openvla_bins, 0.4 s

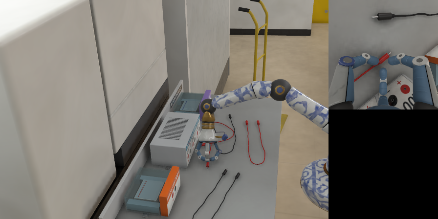R 200 238 1858, -1 100 1, -93 -1 -36, 24, tips 0 -20 133, 18 10 133, -17 10 133. Base. Camera 1109, -7 -88 -47

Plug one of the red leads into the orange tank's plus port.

129 142 131 127 127 127 43 128 128 128 128 128 128 128 128 128 128 128 128
